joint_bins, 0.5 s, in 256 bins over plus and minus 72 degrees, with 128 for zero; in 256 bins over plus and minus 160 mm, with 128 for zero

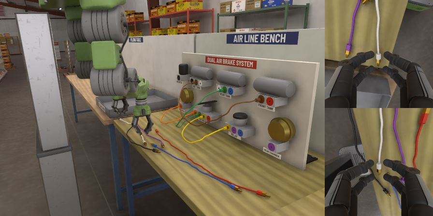R joints -58 -3 71 15 31 -99 96, 323 192 869, -1 0 -100, 99 -14 -1, 19, tips 18 -17 146, 18 17 146, -18 18 146, -18 -18 146. L joints 59 4 55 29 34 -107 -15, 327 604 869, 0 -1 -100, -99 -17 0, 18, tips 19 17 146, 18 -17 147, -18 -17 146, -18 17 146. Torso joints 811. Base. Camera -116 -978 1360, 41 87 -28, 90 -44 -4

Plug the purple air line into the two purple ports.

126 149 102 121 121 143 136 38 128 128 128 128 128 128 128 128 128 128 128 128 123 123 122 130 120 142 136 37 128 128 128 128 128 128 128 128 128 128 128 128 128 128 128 128
